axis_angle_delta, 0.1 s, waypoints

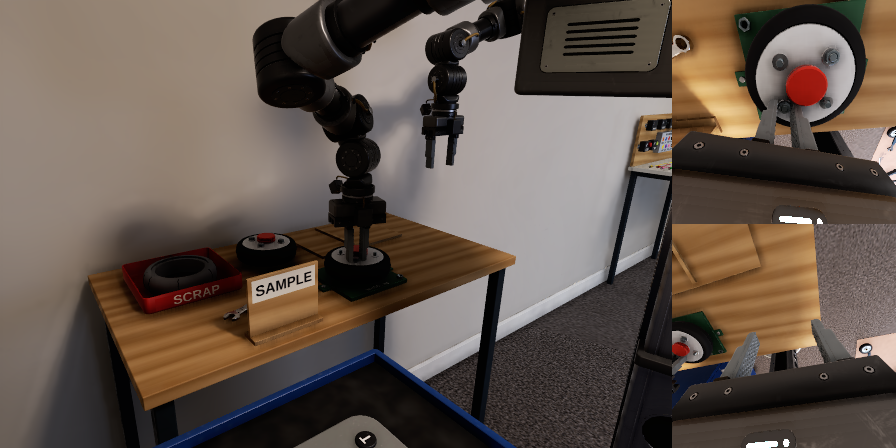R 440 -299 1067, 0 0 -100, -26 -96 0, 70. L 444 72 914, 0 0 -100, -56 -83 0, 19. Base. Camera -46 770 1255, 59 -75 -30, -79 -62 1

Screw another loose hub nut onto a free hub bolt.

right position: 0.0 0.0 0.0; rotation: -0.28 -0.89 -0.36 0.5
left position: 0.1 0.0 -0.1; rotation: 0.00 0.00 -1.00 36.9; gripper: 1.0
base: 0.0 0.0 -0.1
